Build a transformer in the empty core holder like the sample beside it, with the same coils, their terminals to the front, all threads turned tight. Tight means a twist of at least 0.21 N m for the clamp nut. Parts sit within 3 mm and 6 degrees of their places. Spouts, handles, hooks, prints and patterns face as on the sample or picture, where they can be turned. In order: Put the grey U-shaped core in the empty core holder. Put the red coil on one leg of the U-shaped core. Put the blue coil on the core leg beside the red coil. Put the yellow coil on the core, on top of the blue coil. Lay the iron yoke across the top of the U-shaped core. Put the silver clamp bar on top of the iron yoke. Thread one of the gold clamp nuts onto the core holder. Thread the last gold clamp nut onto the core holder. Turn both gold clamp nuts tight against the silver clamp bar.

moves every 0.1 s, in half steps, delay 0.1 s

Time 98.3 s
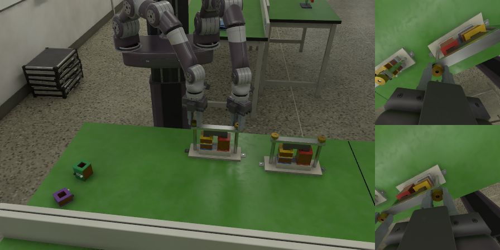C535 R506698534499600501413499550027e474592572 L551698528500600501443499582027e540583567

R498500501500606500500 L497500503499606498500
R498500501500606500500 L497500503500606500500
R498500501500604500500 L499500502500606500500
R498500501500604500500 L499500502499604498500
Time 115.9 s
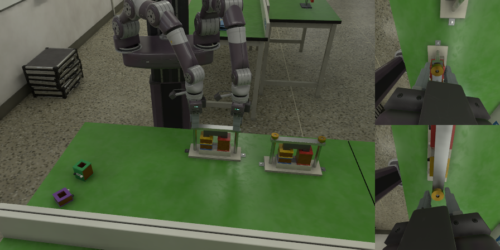C535 R506698534499600501524501403037e474592571 L551699528500600501481501402037e540583566

R499498502499390498500 L499496502498392501500
R498498501499390498500 L499496502498390501500
R496498501498390501500 L497498503500390500500
R497498503498390501500 L497498503500390500500
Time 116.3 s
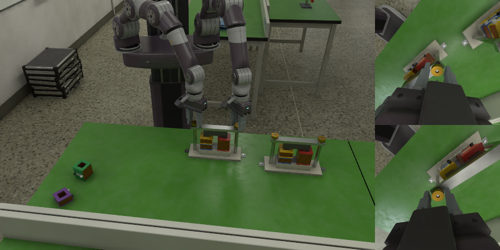C535 R506698534499600501588501452037e474592571 L551699529500600501560501420037e540583566

R499498502500398500500 L498498501500398500500
R498498501500438500500 L498498501500438500500
R498498501500478500500 L498498501500478500500
hold
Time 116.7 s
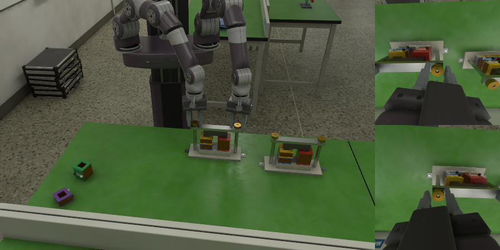C535 R506698534499600500600501510037e474592571 L551699528499600501594501467037e540583566

R499498502499502498482 L499498502500500500482
hold
R497498503500500500500
hold
R497498503500508500500 L499498502499508498500
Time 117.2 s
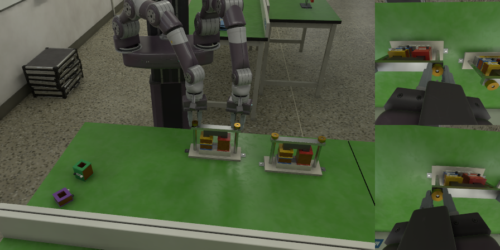C535 R506698534499600500599500510027e474592571 L551699528499600501595501468027e540583566

R497498503500546500500 L499498502499548498500
R497498503500588500500 L499498502500588500500
R497498503500606500500 L499498502500606500500
R497498503500608500500 L499498502499608498500
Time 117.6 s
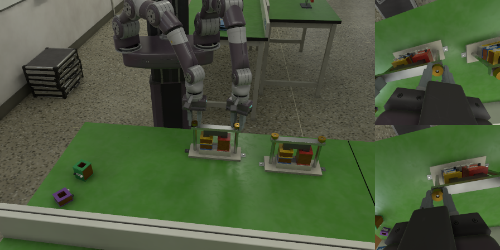C535 R506698534499600500597501475027e474592571 L551699528499600501578501437027e540583566

R497498503500608500500 L499498502500608500500
R497498503500610500500 L499498502500610500500
R497498503500610500500 L499498502498610501500
R497498503500610500500 L499498502498610501500
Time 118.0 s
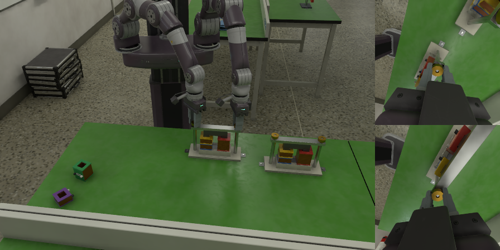C535 R506698534499600500547501412027e474592571 L551699529500600501506501400027e540583566

R496498501500610500500 L499498502499610498500
R496498501500610500500 L499498502499610498500
R496498501500610500500 L499498502500610500500
R496498501500610500500 L498498501500610500500
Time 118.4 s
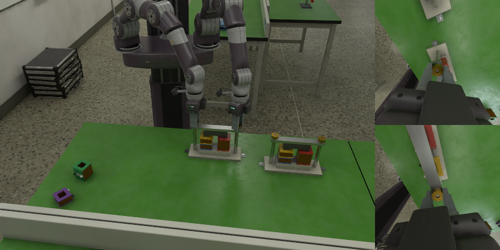C535 R506699534499600501466500406027e474592571 L551699529500600501430500429027e540583566

R496498501500610500500 L498498501500610500500
R496498501500610500500 L498498501500610500500
R496498501500610500500 L498498501500610500500
R496498501500610500500 L498498501500610500500
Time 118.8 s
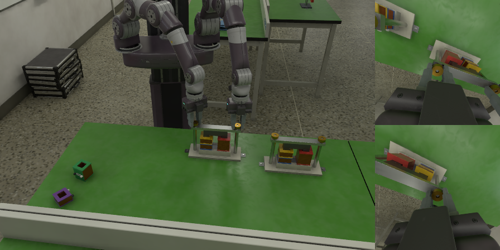C535 R506699534499600501408500462027e474592571 L551699529500600501400499504027e540584566

R496498501500608500500 L498498501500608500500
R496498501498610501500 L498498501500610500500
R496498501498610501500 L498498501498610501500
R496498501500610500500 L498498501498610501500
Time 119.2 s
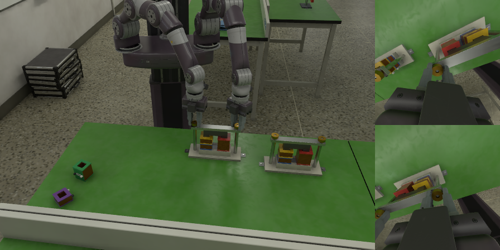C535 R506699534499600501410499543027e474592571 L551699529500600501436499577027e540584566

R496498501500610500500 L496498501499610498500
R494498502500612500500 L496498501499612498500
R494498502500610500500 L497498503498610501500
R494498502500610500500 L497498503498610501500
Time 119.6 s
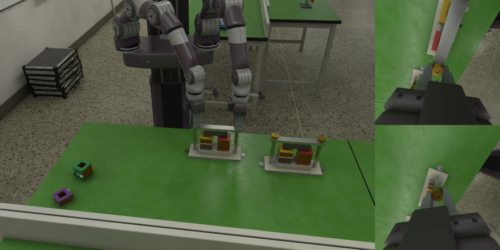C535 R506699534499600501471499596027e474592571 L551699529500600501514499599027e540584566

R494498502500612500500 L497498503500610500500
R494498502500602500500 L497498503500602500500
R494498502500564500500 L497498503500564500500
R494498502500522500500 L497498503498522501500
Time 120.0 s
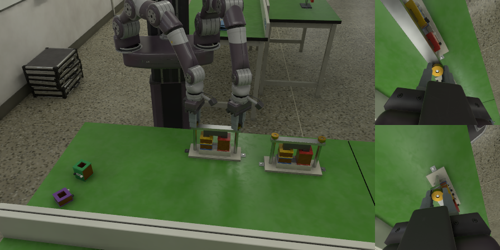C535 R506699534499600501550500587027e474592571 L551699528500600501582500558027e540584566

hold
L497498503500500500500
hold
hold
R494498502500500500510 L497498503500500500510
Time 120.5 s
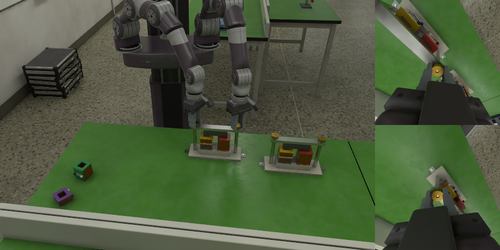C535 R506699534499600501559500581027e474592571 L551699528500600501587500549027e540583566

hold
hold
hold
R501498502500492500500 L500498500500492500500
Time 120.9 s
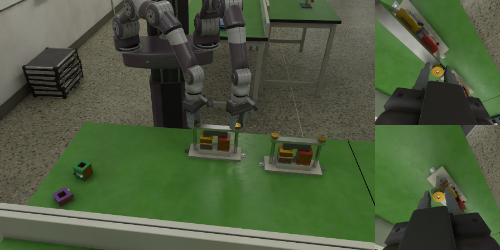C535 R505699534499600501559500581037e474592571 L551699529500600501587500549037e540584566

R501498502500456500500 L501498502500456500500
R499498502500416500500 L499496502500418500500
R497498503500398500500 L498496501500400500500
R497498503499396498500 L496498501500396500500
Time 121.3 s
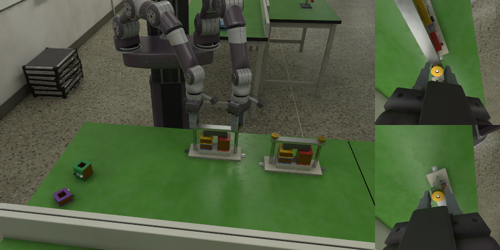C535 R506699534499600501520499598037e474592571 L551699529499600501559500581037e540584566

R498498501499398498500 L497498503500398500500
R498498501500398500500 L499498502500398500500
R499498502500398500500 L499498502500398500500
R499498502500396500500 L499498502500396500500
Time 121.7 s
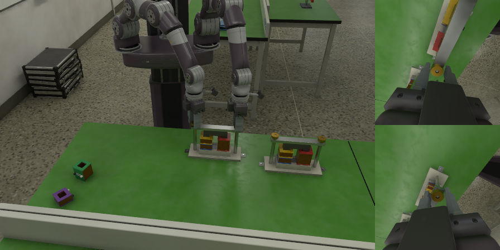C535 R506699534499600501445499583037e474592571 L551699529499600500485499599037e540584566

R499498502500398500500 L499498502500396500500
R499498502500398500500 L498498501500396500500
R497498503500396500500 L496498501500398500500
R496498501500396500500 L497496503500398500500
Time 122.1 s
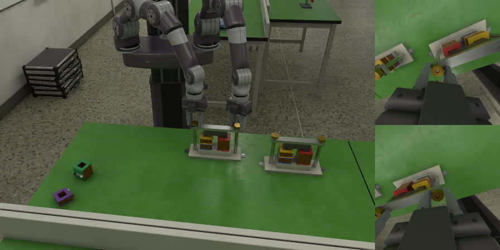C535 R506699534499600501402499520037e474592571 L551699528500600500419500559037e540584566

R498498501500398500500 L499496502500398500500
R499498502500398500500 L499498502501396502500
R499498502500396500500 L499498502501396502500
R499498502500398500500 L498498501500398500500
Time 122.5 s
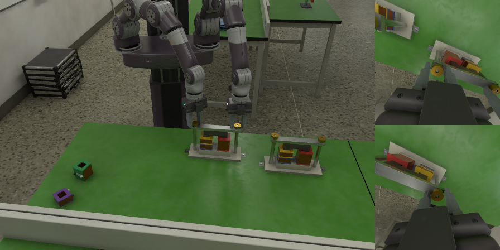C535 R506699534499600501417500445037e474592571 L551699529499600501401500484037e540583566

R496498501500398500500 L498498501500398500500
R496498501500398500500 L497498503500398500500
R499498502500398500500 L497498503500398500500
R499500502500396500500 L499498502500398500500
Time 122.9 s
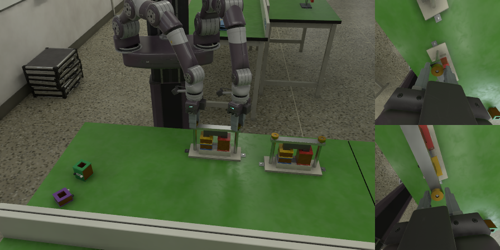C535 R506699534499600501480501402037e474592571 L551699529500600501441501419037e540584566

R499498502500396500500 L499498502500398500500
R498498501500398500500 L498498501500396500500
R496498501500398500500 L498498501500396500500
R497498503500404500500 L499496502498404499500
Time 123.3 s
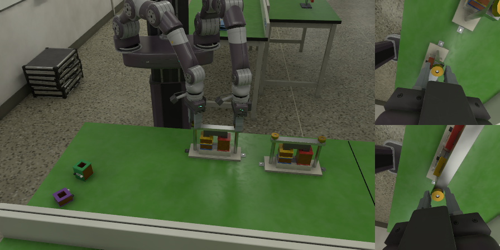C535 R506699534499600501555501417037e474592571 L551699528500600501515501401037e540584566

R499498502499440498500 L497496503498442499500
L497498503500480500500
R497498503500498500500
R497498503500500500482 L498498501500500500482
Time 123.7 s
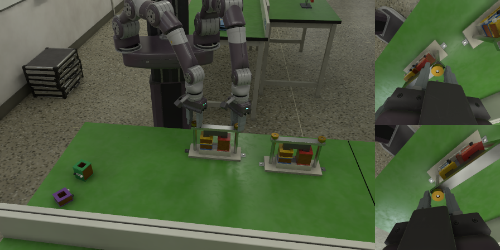C535 R506699534499600501581501442037e474592571 L551699529500600501550501413037e540583566

R498498501
hold
hold
R497498503500508500500 L499498502500508500500
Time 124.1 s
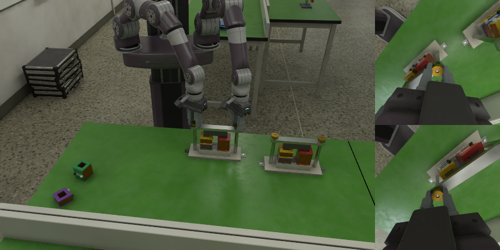C535 R506699534500600501582501442027e474592571 L551699529500600501550501413027e540584566

R497498503500546500500 L499498502500546500500
R497498503500588500490 L499498502500588500490
R497498503500606500500 L499498502500604500500
R497498503500608500500 L499498502499608498500
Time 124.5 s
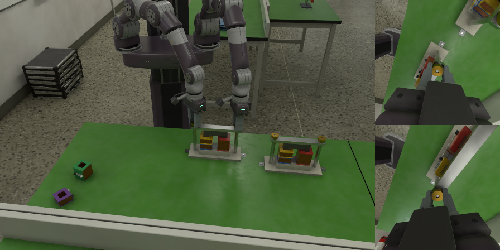C535 R506699534500600500548501412027e474592571 L551699529500600501507501400027e540584566

R496498501500606500500 L499498502499608498500
R496498501500608500500 L499498502500608500500
R496498501500608500500 L499498502500608500500
R496498501500606500500 L499498502500606500500
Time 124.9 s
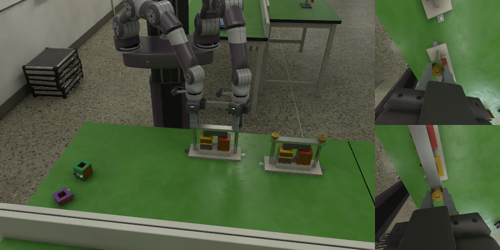C535 R506699534500600500469500405027e474592571 L551699529500600501432500427027e540584566

R496498501500608500500 L499498502499608498500
R496498501500610500500 L499498502499608498500
R496498501500610500500 L499498502500608500500
R496498501500608500500 L499498502499608498500
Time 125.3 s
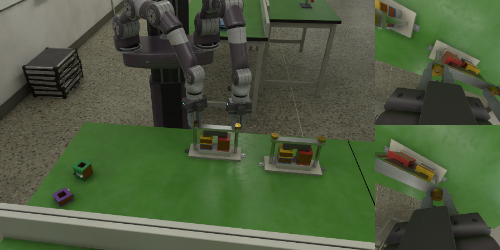C535 R506699534499600500409500458027e474592571 L551699529500600501400500499027e540584566

R496498501500608500500 L499498502499610498500
R496498501500608500500 L499498502499608498500
R496498501500608500500 L499498502499608498500
R496498501500608500500 L499498502499608498500
